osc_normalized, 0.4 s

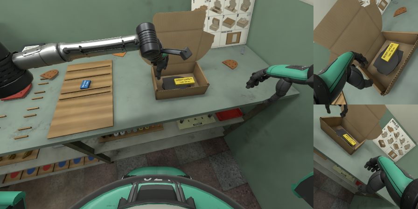R 388 -359 150, 0 0 -100, 95 30 0, 60, tips 15 9 124, 21 85 126, 4 84 125, -13 85 122, -27 87 109. L 529 -19 123, 5 2 -100, -96 29 -4, 52, tips 15 -13 124, 24 -80 125, 7 -80 125, -10 -40 66, -22 -39 59. Base. Head 0 50. Camera 122 0 478, 55 0 -83, 0 -100 0

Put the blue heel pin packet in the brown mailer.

[0.000, 0.000, 0.000, 0.000, 0.000, 0.000, -0.25, 0.000, 0.000, 0.000, 0.000, 0.000, 0.000, 0.000, 0.000, 0.000, 0.000, 0.000, 0.000, 0.000, 0.000, 0.000, -0.137, 0.552, -0.001, 0.018, -0.031, -0.437, -0.08, 0.000, 0.000, 0.000, 0.000, 0.000, 0.000, 0.000, 0.000, 0.000, 0.000, 0.000, 0.000, 0.000, 0.000, 0.000, 0.000, 0.000, 0.000, 0.000, 0.000]
